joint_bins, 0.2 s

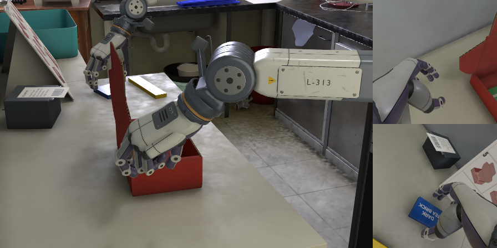R joints 51 64 -84 75 97 -22 -24, 557 -430 818, 0 0 -100, 92 38 0, 80, tips 15 -1 124, 24 94 126, 7 94 125, -10 41 66, -21 39 59. L joints 26 52 -35 94 59 -48 29, 579 277 906, -2 -37 -93, -100 3 1, 46, tips 14 -17 124, 24 -77 125, 6 -78 125, -10 -40 66, -21 -39 59. Torso joints 788. Base. Camera 733 1047 1311, -24 -89 -39, -96 27 0

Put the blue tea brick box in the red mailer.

127 127 129 126 129 129 126 208 128 130 128 128 126 128 128 126 128 128 128 128 128 128 128 128 128 128 128 128 128 128 120 128 128 128 128 128 128 128 128 128 128 128 128 128 128 128 128 128 128 128
